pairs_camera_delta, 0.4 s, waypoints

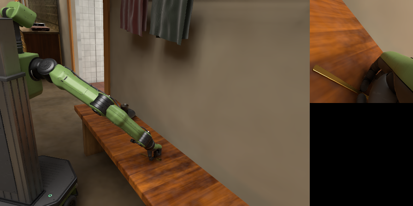R -4 338 1309, 5 94 34, 55 -31 78, 0, tips 18 35 105, 19 56 107, 6 44 65, -10 42 57. Camera 796, 7 -93 -37

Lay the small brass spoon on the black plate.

position x=+1 y=-26 z=-10 rotation rx=+0.7 ry=-5.1 rz=+2.9 grip=-1 thumb thumb_x=+1 thumb_y=+3 thumb_z=-1 index index_x=+0 index_y=-4 index_z=-2 middle middle_x=+0 middle_y=+0 middle_z=+1 ring ring_x=+0 ring_y=-1 ring_z=+1
